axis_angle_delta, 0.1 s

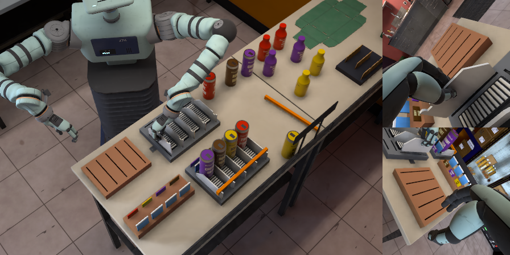R 552 -178 182, 0 0 -100, 52 85 0, 46, tips 13 10 104, 20 68 105, 5 69 105. L 530 157 96, 5 2 -100, -57 82 -1, 0, tips 13 -35 104, 18 -47 105, 4 -46 104. Base. Camera 1469 182 1511, -56 6 -82, 10 99 0

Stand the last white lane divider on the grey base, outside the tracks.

right position: 0.0 0.0 0.0; gripper: 4.7; thumb: 0.0 0.0 0.0; index: 0.0 0.0 0.0; middle: 0.0 0.1 0.0
left position: 0.0 0.1 -0.6; rotation: -0.73 -0.06 -0.68 1.3; thumb: 0.0 -1.5 -0.6; index: -0.1 0.8 -0.3; middle: 0.0 0.6 -0.3
base: 0.0 0.0 0.0
